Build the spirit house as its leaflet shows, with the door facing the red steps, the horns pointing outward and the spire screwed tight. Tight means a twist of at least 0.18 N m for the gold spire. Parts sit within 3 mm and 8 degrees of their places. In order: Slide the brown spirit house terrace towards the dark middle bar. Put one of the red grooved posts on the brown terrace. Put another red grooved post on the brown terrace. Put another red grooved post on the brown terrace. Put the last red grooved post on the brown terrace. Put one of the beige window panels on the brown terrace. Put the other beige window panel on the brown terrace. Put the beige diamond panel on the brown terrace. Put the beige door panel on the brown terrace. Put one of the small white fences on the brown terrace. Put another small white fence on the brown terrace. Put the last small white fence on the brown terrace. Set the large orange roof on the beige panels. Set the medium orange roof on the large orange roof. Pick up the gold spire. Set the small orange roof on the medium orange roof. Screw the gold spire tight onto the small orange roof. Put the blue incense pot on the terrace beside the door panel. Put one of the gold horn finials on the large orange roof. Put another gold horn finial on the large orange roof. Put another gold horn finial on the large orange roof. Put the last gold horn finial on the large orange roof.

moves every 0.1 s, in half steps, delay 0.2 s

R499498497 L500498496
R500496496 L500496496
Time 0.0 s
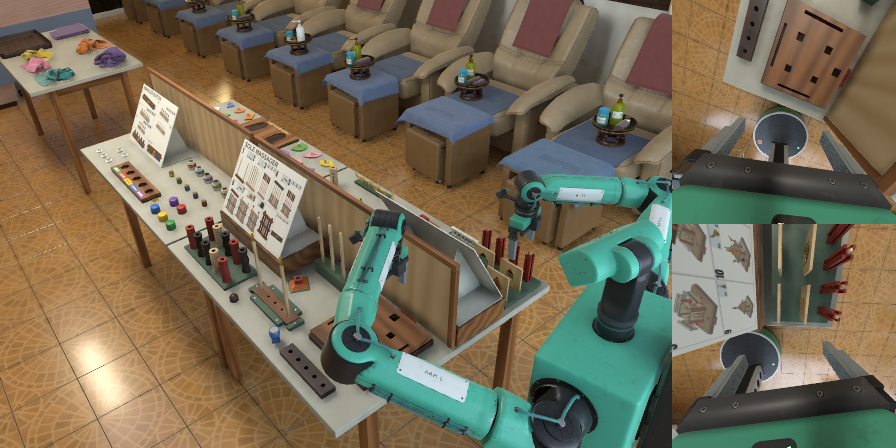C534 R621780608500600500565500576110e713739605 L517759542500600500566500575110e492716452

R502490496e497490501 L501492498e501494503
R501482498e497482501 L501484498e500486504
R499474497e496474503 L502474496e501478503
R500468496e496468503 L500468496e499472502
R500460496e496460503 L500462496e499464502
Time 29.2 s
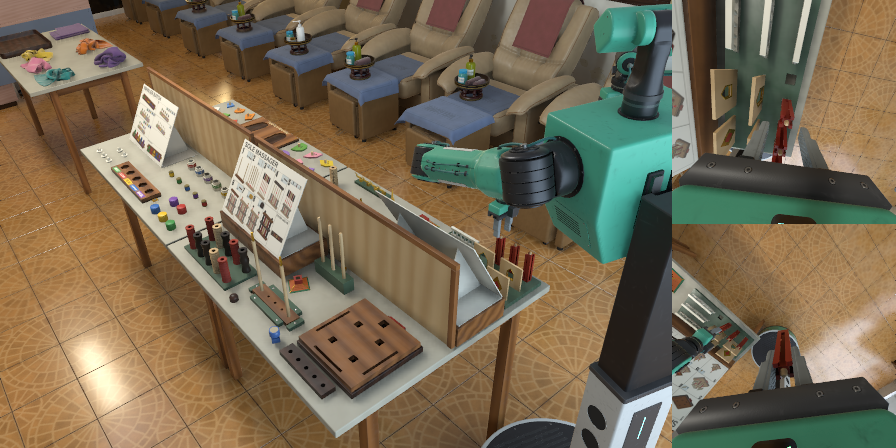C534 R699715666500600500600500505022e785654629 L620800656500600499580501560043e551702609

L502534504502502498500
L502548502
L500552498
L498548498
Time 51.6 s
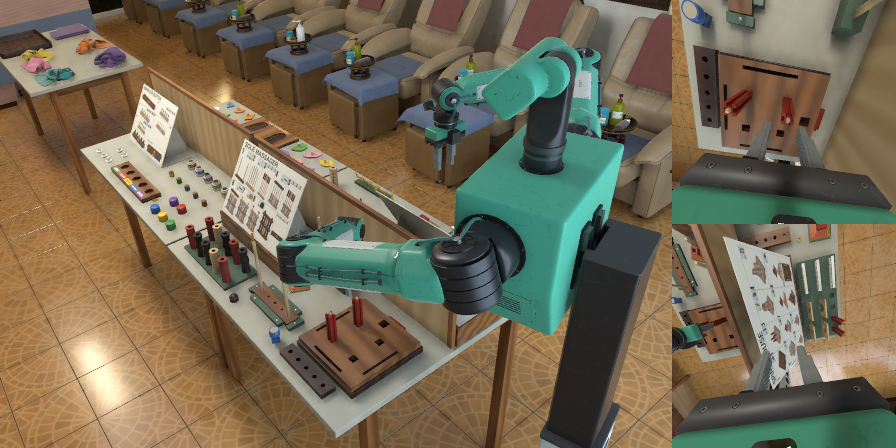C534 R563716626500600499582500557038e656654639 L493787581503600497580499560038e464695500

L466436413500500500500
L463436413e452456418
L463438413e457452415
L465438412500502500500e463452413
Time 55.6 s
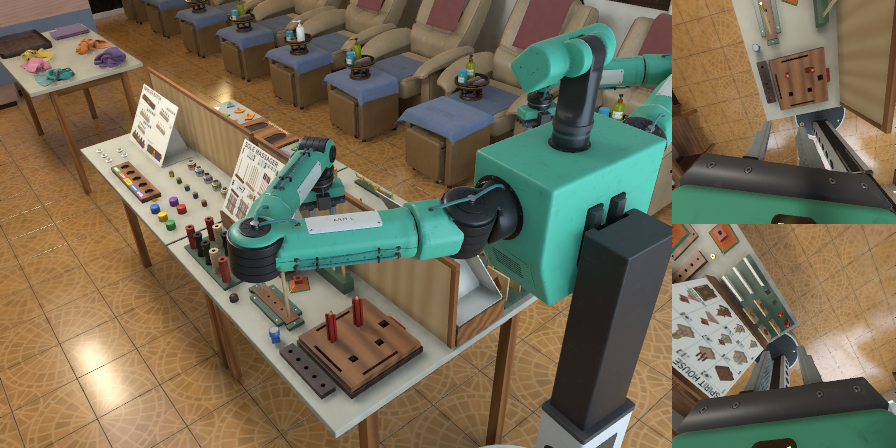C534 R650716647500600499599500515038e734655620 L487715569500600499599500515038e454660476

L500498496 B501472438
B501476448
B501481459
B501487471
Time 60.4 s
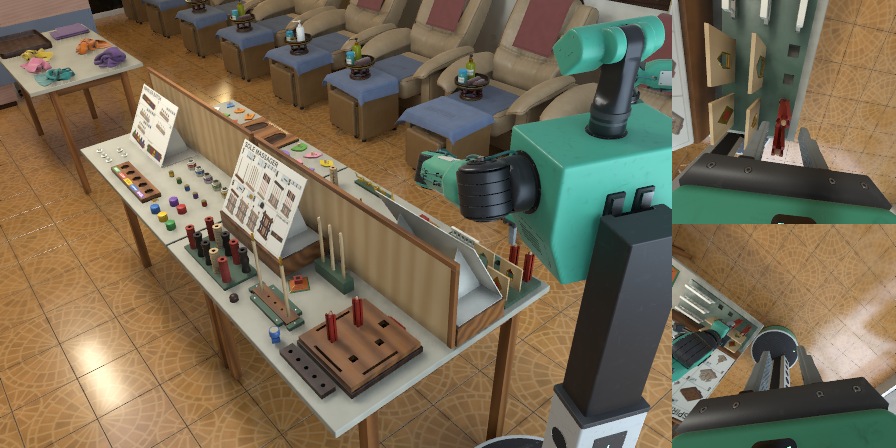C534 R691716643500600500600500493038e772655596 L630800645500600500581500559044e554707606

L497548497
L497552497
L499550498
L497540497
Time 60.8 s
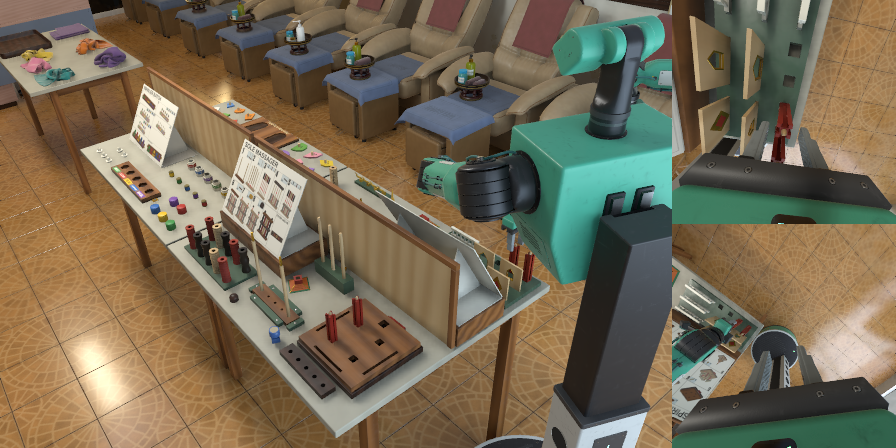C534 R691716643500600500600500494038e772655596 L630809645500600500581500559044e556713603

L499522496
hold
L499498498
L497498497502500501469
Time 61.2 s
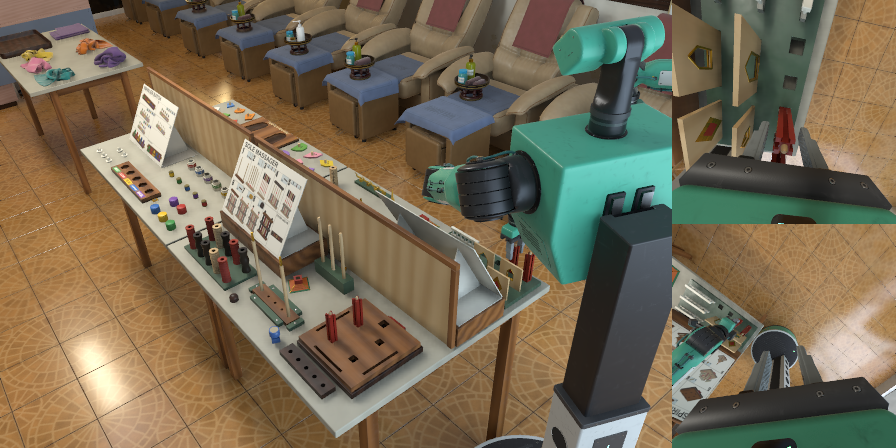C534 R691716643500600500600500493038e772655596 L630815645500600500581500559044e558716602

hold
L499498498500500500500
hold
hold
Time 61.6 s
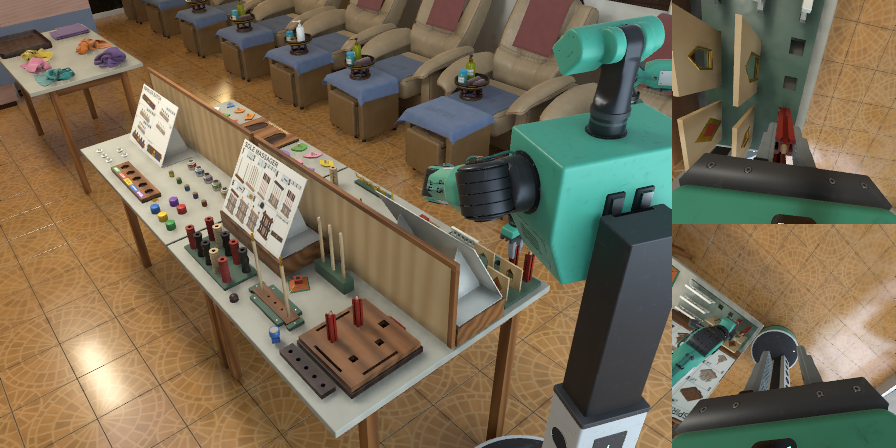C534 R691716643500600500600500494038e772655596 L629815645500600500581500559021e558716602

hold
R485516494500496500506 L499474498e495482509
R469538492500490500500 L499448498e485466517
R453560489500484500500 L494420498e472454519
R443574489500478500500 L489404495e462448519
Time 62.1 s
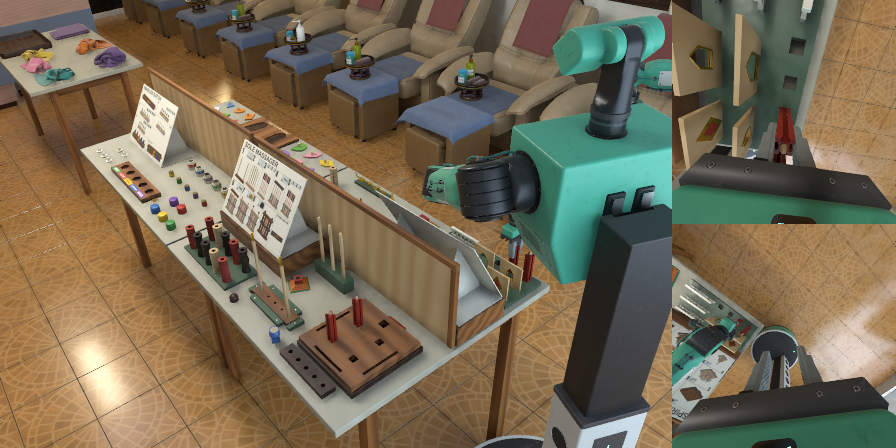C534 R690718643500600499600500496044e770655598 L630812645500600501581499559022e556713604

R437582487501476498500 L478396490500504500500e452442518
R438584485502478501500 L465398484498506499500e444438514
R438584485502478501500 L453400481498508499500e434442505
R438584485502476501500 L444406476500508500500e430444499
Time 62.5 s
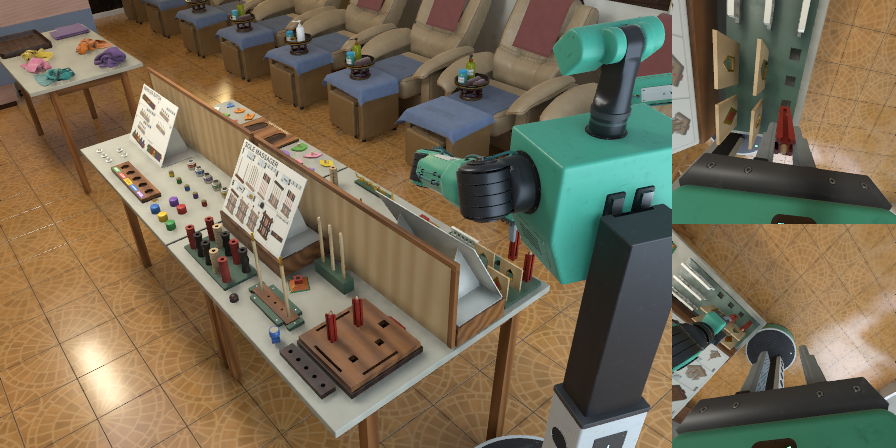C534 R678735641501600499599499511044e760656611 L627792644500600501582499558022e545700607

R438586485500476500500 L437414472500510500500
R438586485500478500500 L429418470498514501500
R437584487502478501500 L425422469498514501500
R437584487501476502500e424542552 L424424469500514500500
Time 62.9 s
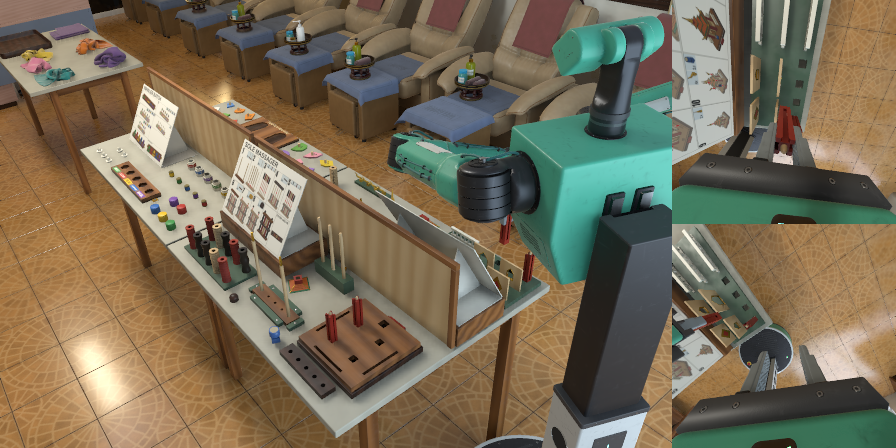C534 R663756638501600499595499530044e746662625 L613771639501600501586499551022e529688606

R437584487501476502500 L424426469500514500500
R440584486502478501500 L422426468498514501500e428446466
R440584486500478500500 L422428468498512501500e426446459
R441584488500478500500 L424426469500512500500e430452454
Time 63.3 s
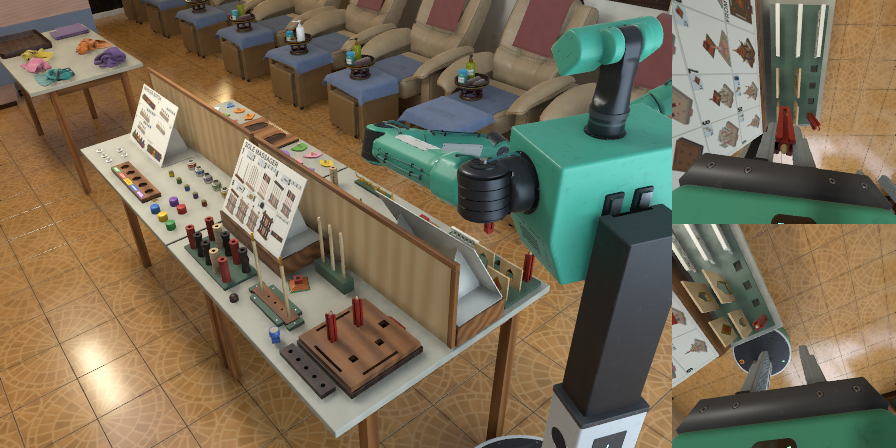C534 R650774635500600500589500546044e730671635 L597755632500600501591499542022e512678599

R449588488502480501500 L424426469500514500500e429454448
R459588489502484501500 L424426467498514499500
R477570494 L424428467498514501500
R490546497 L424428469499514502500
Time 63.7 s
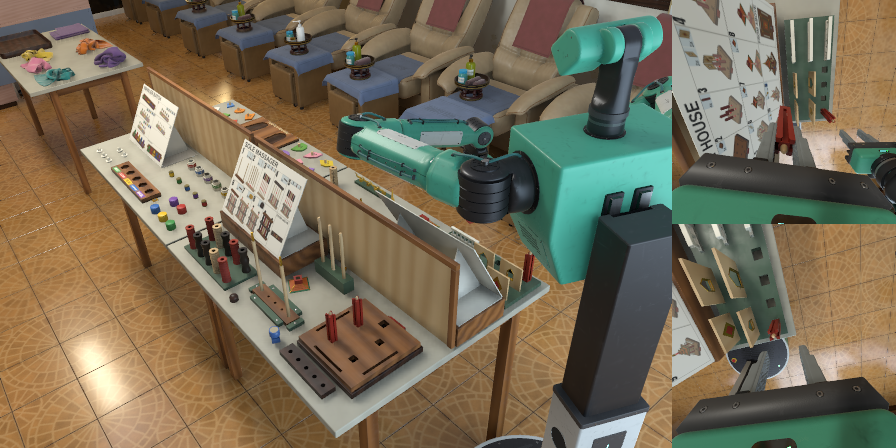C534 R640791633501600500582500557044e714684639 L582742627501600501594499534022e497667587

R501524498 L422430468500514500500
L420434466500514500500
R501498498500498500500 L414444464499514502500e445476419
L409456463498516501500e449482414
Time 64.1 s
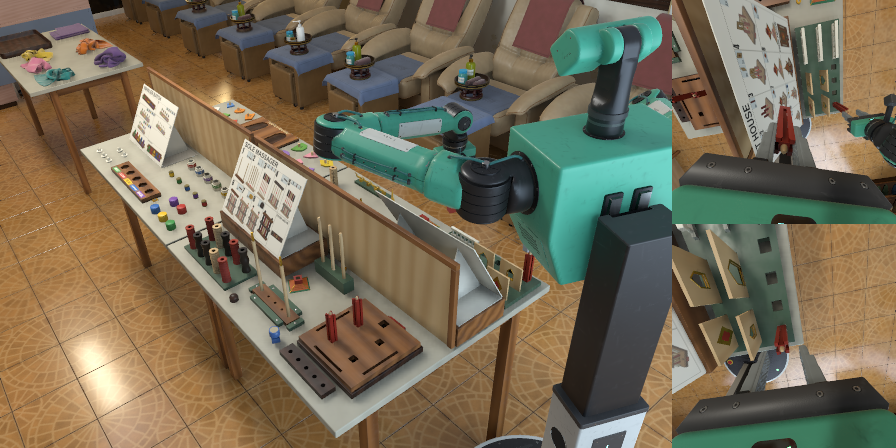C534 R638800633501600500581500559044e712689639 L564725620501600501597499523022e483661572

L403468461498516499500e450494403
L401478461500518500500e453504398
L401484459499518502500e461506400
L403488459499518502500
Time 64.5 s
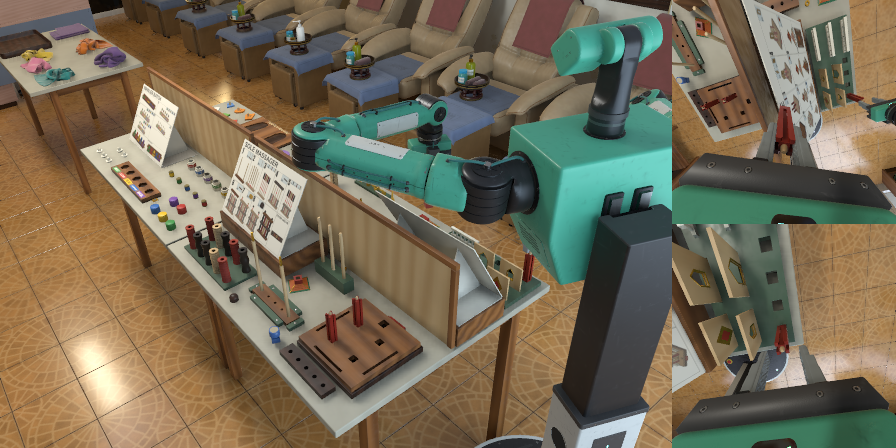C534 R638800633501600500580500559044e711689639 L546719613501600500599499512022e472659550

L405486460499516502500
L409486463499516502500
L429490470499512502500
L454494479500508500500
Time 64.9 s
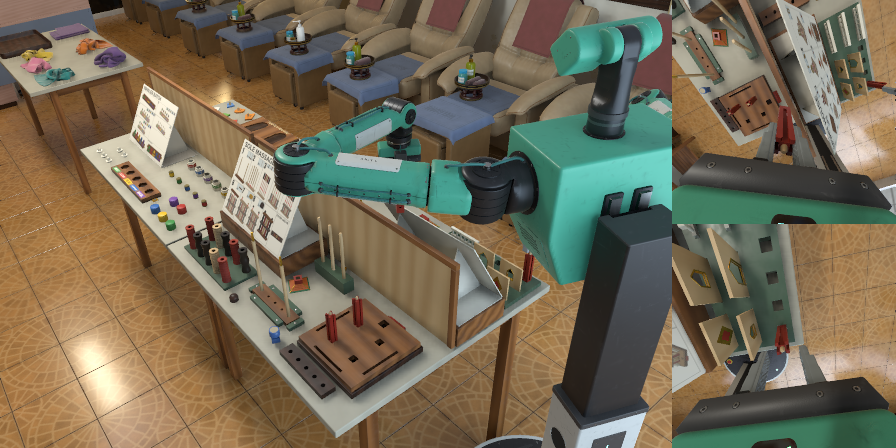C534 R638800633501600500580499559044e711688639 L525716604501600500600499499022e466661528

L478496490
L495496496499502502500
hold
hold
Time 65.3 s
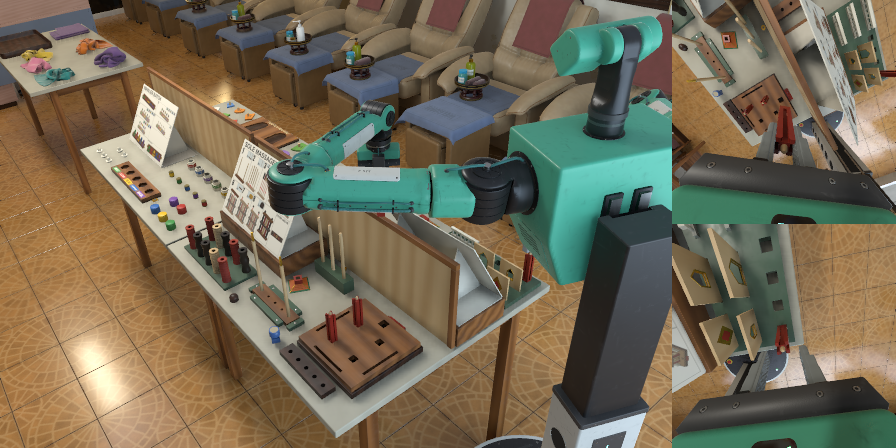C534 R638800633501600500580499559044e711689639 L515715601500600500600500494022e465663522

R502498499
hold
R504498499 L505498497
R506498500 L508498500
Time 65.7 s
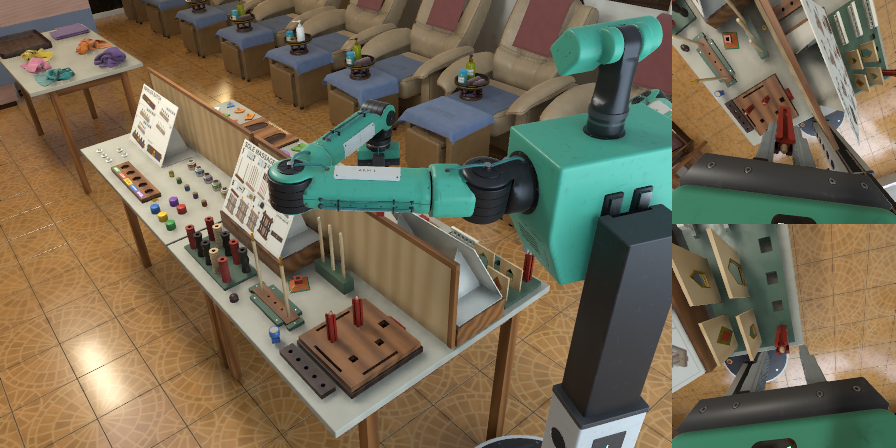C534 R638800633501600500580499559044e711688639 L516715601500600500600500494022e465663522

hold
hold
hold
hold
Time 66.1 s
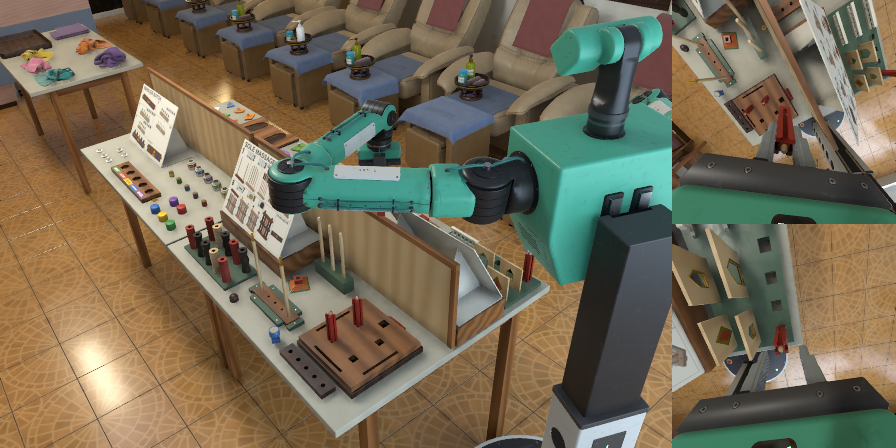C534 R638800633501600500580499559044e712688639 L516715601500600500600500494022e466662523

R498516493499500502500
R496534491
R498550493
R501554496
R503552497
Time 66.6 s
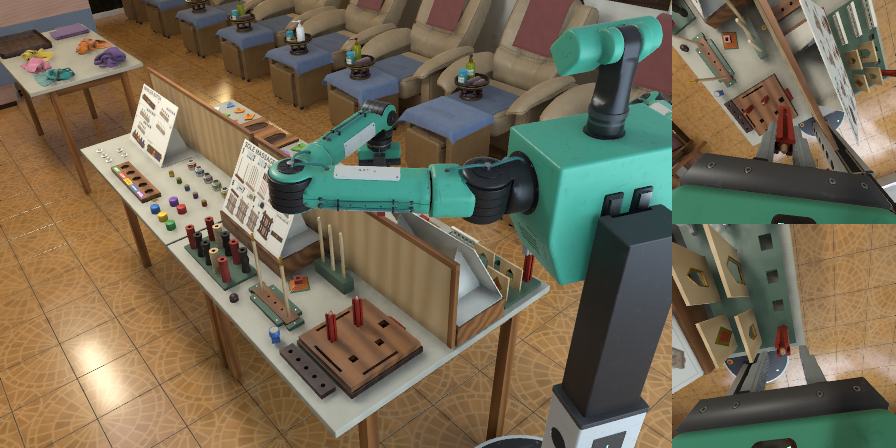C534 R637807632500600499580500559044e710693639 L516715601500600500600500494022e466662523

R502542499
R502524499
hold
hold
